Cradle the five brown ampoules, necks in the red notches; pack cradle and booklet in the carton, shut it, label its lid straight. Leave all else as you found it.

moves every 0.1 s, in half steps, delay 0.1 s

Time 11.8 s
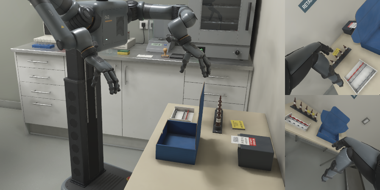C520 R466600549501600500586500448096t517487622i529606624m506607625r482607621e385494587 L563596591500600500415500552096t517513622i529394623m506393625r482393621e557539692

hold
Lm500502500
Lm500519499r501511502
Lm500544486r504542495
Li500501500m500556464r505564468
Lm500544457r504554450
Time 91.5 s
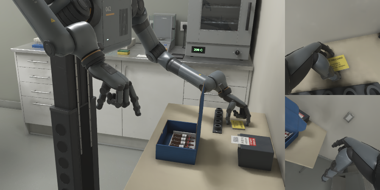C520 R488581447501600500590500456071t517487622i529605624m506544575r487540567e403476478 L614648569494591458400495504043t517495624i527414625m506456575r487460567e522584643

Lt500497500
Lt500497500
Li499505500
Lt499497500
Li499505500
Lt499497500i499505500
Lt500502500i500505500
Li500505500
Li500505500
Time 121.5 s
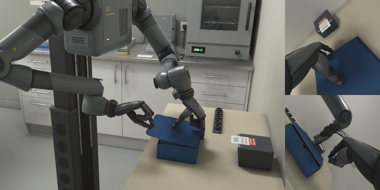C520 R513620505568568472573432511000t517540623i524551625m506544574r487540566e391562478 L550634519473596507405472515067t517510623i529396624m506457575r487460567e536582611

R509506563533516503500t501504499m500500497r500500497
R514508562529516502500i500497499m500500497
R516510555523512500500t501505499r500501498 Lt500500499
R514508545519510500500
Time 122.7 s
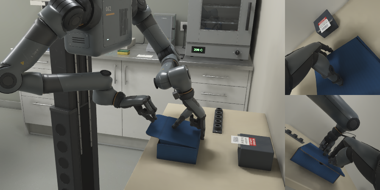C520 R516623523562577483574436480000t516538624i524548624m506543571r487541563e393573491 L550634519473596508405472515068t517511622i529396624m506457575r487460567e536582611

Rt500504499r500500501
hold
hold
Rt501503499
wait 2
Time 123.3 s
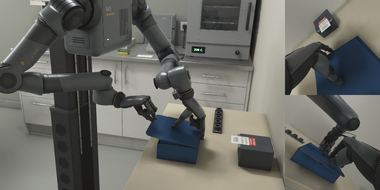C520 R516623523562577483574436480000t515538624i524548624m506543573r487540565e393573491 L549634519473596508405472515068t517511623i529396624m506457575r487460567e536582611

Rt501504499
hold
Lt499501499
hold
L500500500
hold
R500502500 Lt500499500
R499518502 Lt500499501
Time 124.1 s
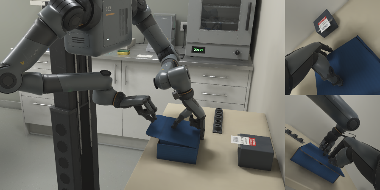C520 R516623523562577483574436480000t515538624i524548624m506543573r487540565e393573491 L549634519473596508405472515069t517512622i529396624m506457575r487460567e536582611

R499536502
R499546502500502500500
R499550502t500503499i500502500
R500550500
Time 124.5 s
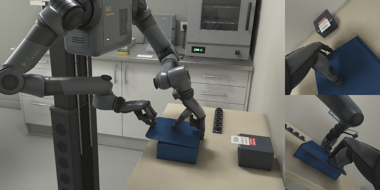C520 R516631523562577483574436479000t515538624i524548624m506543573r487540565e395576494 L549634519473596508405472515068t517511622i529396624m506457575r487460567e536582611

R505548498
R510546495t501507498i500496498m500500499r500500499
R512540496t503519492i499483491m500500497r500500498
R497520501t504525488i498478487r500500497
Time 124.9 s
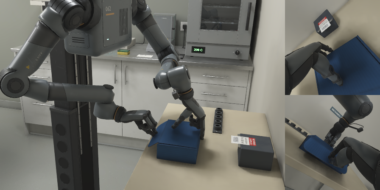C520 R517639523562577483574436479000t515540623i524549624m506543573r487540565e397579495 L549634519473596507405472515068t517511622i529396624m506457575r487460567e536582611

R479502505t502511495i499493496m500500497r500500497
R462492510t504513494i499490494m500500497r500500497
R457490512t503499500i500502501m500500497r500500497
R462490512t503494502i501507503m500500497
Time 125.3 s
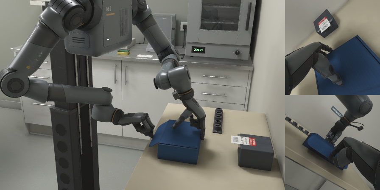C520 R514641524562577483574436479000t512547619i523543621m506544569r487540561e396578495 L550634519473596508405472515068t517511622i529396624m506457575r487460567e536582611

R471492509m500500497r500501498
R485496505t502495502m500501499
Rt502496501i500506502r500501500 Li500501501
Rt502496501m500500502r500500502 Li500502501
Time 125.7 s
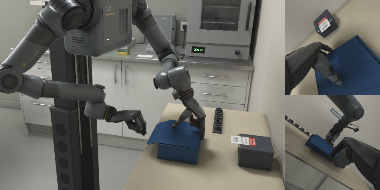C520 R507639526562577483574436479000t512545620i523545622m506544566r487541559e392574495 L549634519473596508405472515068t517511622i529395624m506457575r487460567e536582611

Rt502496501
hold
R501502498m500500501
R507508498498500495500t501495501i500506503 L502500501
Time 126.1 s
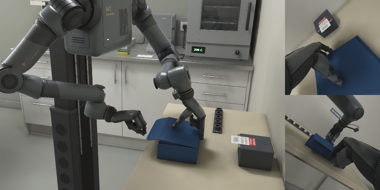C520 R507640526562577483574436479000t512544620i523546622m506544568r487541560e392574495 L549634519473596508405472515068t517511622i529397624m506457575r487460567e536582611

R514514497496500488500 L504500499
R523508495t501492501i501506502m500500507r500499506
R528498493500500500500t501494502i500503501 L503498499501500504500i500499500
R522484491504502518500i500501501e497498501 L504494499503500514500
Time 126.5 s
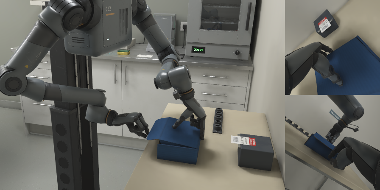C520 R511641525566573481570432480000t513538621i524553626m506544572r487540563e395578496 L550634519473596508405472515068t517511622i529397625m506457575r487460567e536581611

R518468492509502533500t502498501i500501500e490490492 L507490498506500524500
R517458495512500538500t502500501i500499500e502492475 L510488497509500529500
R518460496511498536500t502501500 L510488495510500531500
R524470494509498529500t501502501 L510488495508500531500
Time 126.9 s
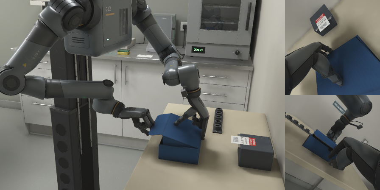C520 R514636524550585485582448476000t514534623i524551625m506544575r487540566e395576494 L551632519459590511411457513068t517511622i529395624m506457575r487460567e537580608

R529482491507500517500i500501500 L510490497508500526500
R538492488499500496500t501502500 L505494498505500517500i500503501
R543498488492500476500t501504500 L500496500501500509500
R538498490490500469500t501505500 Li500505502
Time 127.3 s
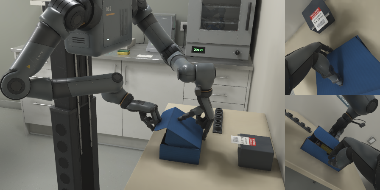C520 R520632522543590488586456475000t515536623i523547623m506544575r487540566e401579489 L554629518442580516421440510070t516511622i529393623m506457575r487460567e539578602

R526494492492500469500i500504502e491512542 L490506503501502498500t501497501
R519494494493500472500t501506500e489508543 L493506502499502496500t501492502i500507502m500500498r500500498e504500508
R515496495490500473500t502505498i500498499m500500499r500500499e493508538 L495504502499500496500m500500497r500500497
R516492491489500466500t502505498i500497499m500500497r500500497e504510525 L495504502499500496500
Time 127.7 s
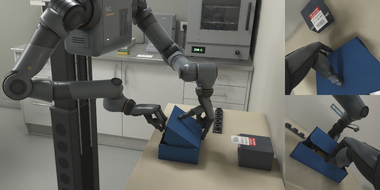C520 R526631520561577483574436479000t515538624i524548624m506544575r487540566e399581498 L553629518442580516421440511069t516512622i529396624m506456574r487460566e540578603

R515488488488500462500t501505498i500499500 L497506503498500493500t500488503i499510502m500500497r500500497
R511484493492500469500m500500497r500500497 L497508503m500500497r500500497
R505482498495500479500i500502501m500500497r500501498 L497510503500500494500t500487504i500504501m500500497
R503486497496502488500t501505499i500506502m500500498 Lt500487504m500500497r500499498
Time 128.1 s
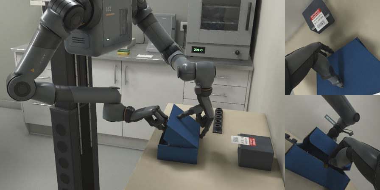C520 R529629519576562479559421483000t515536624i523544623m506544572r487540564e402583498 L552628518443580515420441511069t516516621i528403626m506456571r487460563e540578603

Rm500500501r500500501 Lt501491503i500495499m500500499
Lt502493503i501492498m500500506r500500506
Ri501507502m500500502r500499502 Lt502491503r500501505
R501492498t502505498m500500502r500500502 L496512505t502489504r500501505
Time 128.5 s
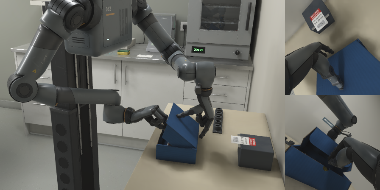C520 R529628519579558478555418485000t514535624i523544623m506544572r487541563e403583497 L552629518443580515420441511074t516519619i528400625m506457570r487459562e540578603

Lt502485506
Rt501505498 Lt502483506
Rt501506499i500506502 Lt502481507
Rt501507498m500500498r500500499 Lt502480507
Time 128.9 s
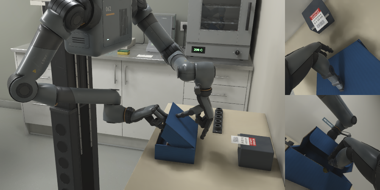C520 R529628518579557477555418484000t514535624i523543622m506544573r487541565e403583497 L552629518443581515420441511078t516521619i529396624m506456575r487460566e540578603

Rr500500498 Lt502478507
Rt502506498i501507502m500500498 Lt502477507
Lt502475507
Rt502506499i501507502m500500499r500500499 Lt502474507
Rm500500499 Lt502474506
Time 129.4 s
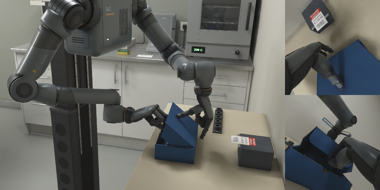C520 R529628519579557477555418485000t514535624i523543622m506544571r487541563e403583497 L552628518442580515420441511074t517517620i529396624m506456575r487460567e540578603

R501494498502500501500t501507498i501508502m500500498r500500499 Lt502475505
R501494498503500510500t501506498i501509502m500500499 Lt503475505
R503494497505500521500i501509502 Lt503475505
R503494499508500526500i501508502
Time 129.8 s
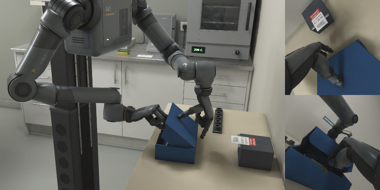C520 R529628518574564478561423483000t513535623i523543622m506544569r487541562e401583499 L552628518442580515420441511068t517511622i529396624m506456575r487460567e540578603

R504492499510500527500 Lt502476504
R509492499510500525500i501508502 Lt502478504
R511492500508498524500i501508502m500501500r500501499
R504502501506498519500i501506501 Lt501493501
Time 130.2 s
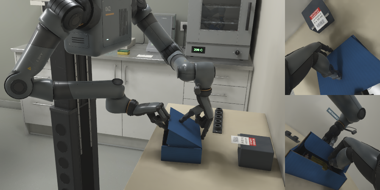C520 R530627518563576481573435479000t513536623i523545623m506544570r487541562e399582502 L552629518443581515420441511053t518495626i529394624m506456575r487460567e540578603

R499502502i501506501 Lt500498500i500502501
Rt501504499i501506501 L499506502499500496500t500501500i500502501
Ri501506501 Lt500503500
Ri501506501 Lt500506499i500502501
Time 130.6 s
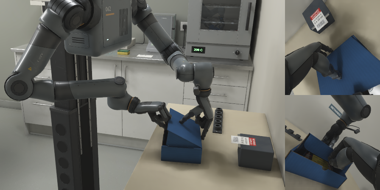C520 R530627518558579483576439478000t513536623i523545623m506544569r487542561e401582498 L552629518444582515419443511054t518497626i529396624m506456575r487460567e540578603

Ri501506501 Lt500508498
Ri501506501 Lt499510498
Ri501506501 Lt499511497
R497504501499496496500i501506501 L497502503499500497500t499509497
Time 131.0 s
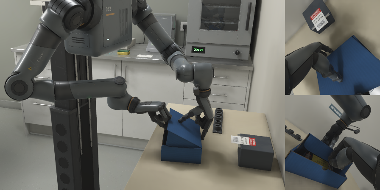C520 R530627518558580483576439478000t513536623i523545623m506544569r487542561e401582498 L552630518445582515418443511062t518505624i529397625m506456575r487460567e539578604

R494506498497490486500i501506501 L497502503499500496500
R491506497495484477500i501506501 L497504501498500493500t500501500
R489506496494482475500i501506501 L497504501498500493500t500500501
R489508496494486476500i501506501 L495504502497500490500
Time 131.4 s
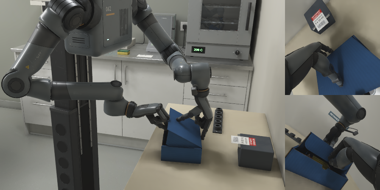C520 R529628518569571487570430486000t513537623i523546623m506544569r487542561e397581500 L552630518448584514416446512069t517513622i529397625m506456575r487460567e539579605

R492510499494494475500i501506501 L495506502497500486500
R493508502496500475500i501505501 L495510502495500483500i500499500
R495506502497500480500i501505501 L495510502496500482500t500498501
R493506502498500487500i501505501 L495510502495500479500t500497501
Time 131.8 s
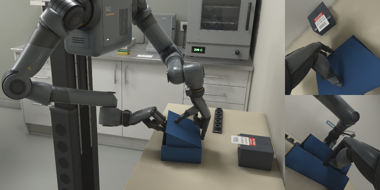C520 R527629518581558488557418492000t513537623i523546623m506544569r487542561e399580496 L551632519457589512411455513070t517514621i529397625m506456575r487460567e538580607

R492504504i501506501 L495510502495500479500t500496502
R486502503500500500500i501506501 L495510502493500478500
R477496505500500506500i501506501 L495512502494500476500t500497501
R466486505502502511500i501506501 L497514501492500474500
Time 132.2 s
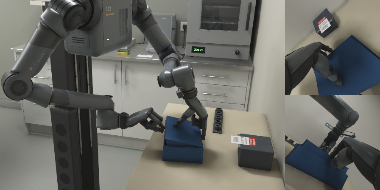C520 R524630518583555488555417492000t513537623i523547624m506544569r487542561e400580493 L551634519471595508406470515068t517511622i529396624m506456575r487460567e537581610

R456476505502502518500i501504500 L499514502493500472500
R457470506502500518500t501501500i501506501 L499512502494500476500
R470472506503498514500t500493500i501514502m500499502r500499502 L499506502497500486500
R487482502501500509500t500485500i502523502m500499505r500499504 L500504500498500493500
